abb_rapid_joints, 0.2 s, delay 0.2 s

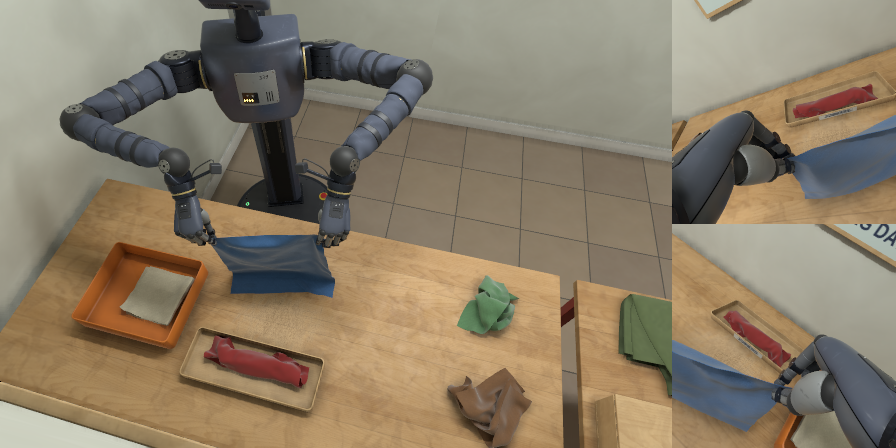R joints 102 46 -96 106 66 -65 78, 602 -139 256, 6 25 -97, 99 -11 3, 0, tips 15 39 125, 17 53 126, 6 45 63, -10 43 56, -22 42 51. L joints 114 42 -115 94 85 -44 56, 635 144 256, 1 -25 -97, -99 12 -4, 0, tips 15 -44 125, 21 -53 126, 4 -49 126, -13 -47 121, -28 -48 110. Torso joints 683. Base. Camera 1196 131 1219, -53 5 -85, 11 99 -1
T_ROB_R: MoveAbsJ [101.8,45.7,-95.6,105.6,65.6,-64.5,78.3], vmax, fine, tool0;
T_ROB_R: g_MoveTo 0.0;
T_ROB_R: Set_thumb [14.9,39.0,125.1];
T_ROB_R: Set_index [17.4,52.7,126.1];
T_ROB_R: Set_middle [6.4,44.9,62.6];
T_ROB_R: Set_ring [-10.0,43.2,55.8];
T_ROB_R: Set_little [-21.9,41.8,50.8];
T_ROB_L: MoveAbsJ [114.0,42.0,-114.6,94.4,85.3,-44.1,55.8], vmax, fine, tool0;
T_ROB_L: g_MoveTo 0.0;
T_ROB_L: Set_thumb [14.5,-43.6,125.3];
T_ROB_L: Set_index [20.7,-53.5,126.4];
T_ROB_L: Set_middle [4.1,-49.2,125.9];
T_ROB_L: Set_ring [-12.7,-47.2,121.2];
T_ROB_L: Set_little [-28.1,-48.5,109.6];
Set_torso [683.2];
Set_base [0.0,0.0,0.0];

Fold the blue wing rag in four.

T_ROB_R: MoveAbsJ [99.7,48.7,-99.0,115.7,56.5,-64.2,87.8], vmax, fine, tool0;
T_ROB_R: Set_thumb [16.4,54.4,119.6];
T_ROB_R: Set_index [19.2,38.0,120.3];
T_ROB_R: Set_middle [6.4,44.6,63.3];
T_ROB_R: Set_ring [-10.4,42.8,55.8];
T_ROB_R: Set_little [-21.5,41.7,51.0];
T_ROB_L: MoveAbsJ [112.5,47.4,-117.2,105.7,71.3,-41.5,68.0], vmax, fine, tool0;
T_ROB_L: Set_thumb [16.8,-61.9,118.8];
T_ROB_L: Set_index [20.2,-41.1,121.8];
T_ROB_L: Set_middle [4.7,-43.9,123.3];
T_ROB_L: Set_ring [-12.6,-47.5,121.6];
T_ROB_L: Set_little [-28.0,-48.4,109.6];
Set_torso [682.4];
